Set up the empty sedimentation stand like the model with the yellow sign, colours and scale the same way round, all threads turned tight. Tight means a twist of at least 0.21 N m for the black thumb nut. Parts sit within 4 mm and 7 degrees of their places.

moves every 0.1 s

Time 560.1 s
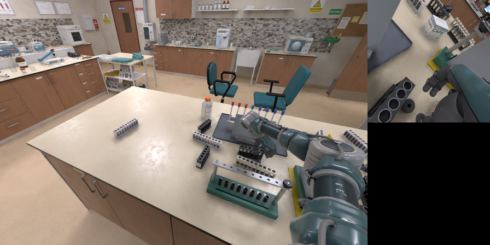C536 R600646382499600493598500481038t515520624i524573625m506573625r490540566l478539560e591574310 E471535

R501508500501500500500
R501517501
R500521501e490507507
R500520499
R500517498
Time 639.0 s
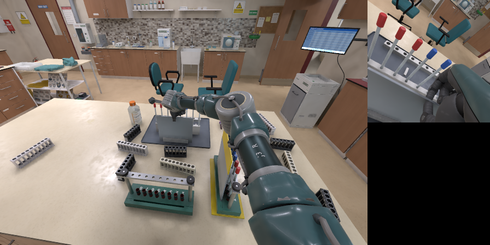C536 R489620426502599511520489597000t517537606i519551608m506543568r490540561l479540555e536554333 E471535

R500497497
R499486497m500500497r500501497l500500498
R499474496
R496464488m500500497l500500498
R493460479m500501498r499501498
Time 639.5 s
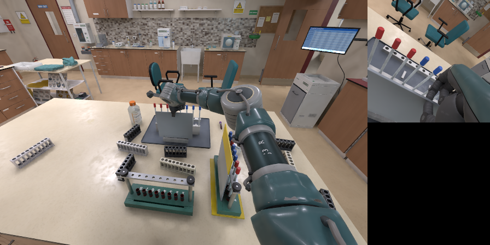C536 R487609423502599511520489597000t517537606i519551608m506543564r491541558l479540552e538549332 E471535

R490456472e510474495
R488457467m500502499r499501499l500501499e508472494
R488462460499500499500
R489469453499500498500
R491476449499500498500r500502499l500501499
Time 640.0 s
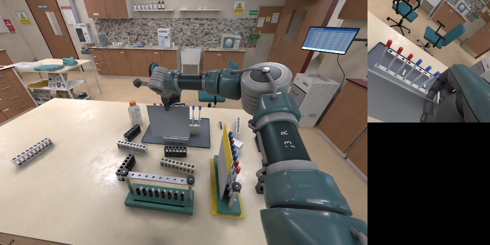C536 R482590403503599511520489597000t517537606i519551609m506545563r490542556l478541551e546535329 E471535

R492481447499500498500e512483492
R493483445499500498500e509483492
R492483445499500498500e506484493
R492483445498500497500e503485493
R492483445e500485493
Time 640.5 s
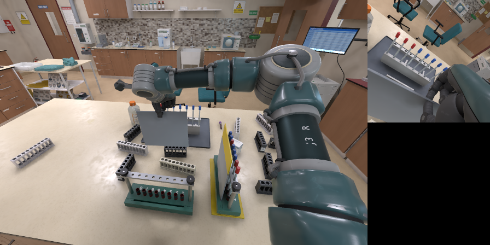C536 R479581376506599510520489597000t517537606i519551609m506545563r490543556l478542551e551525325 E471535

R492483445499501498500
R492483445499501497500
R492484445
R492484445498500498500e490483492
R492484445498500498500e487481491
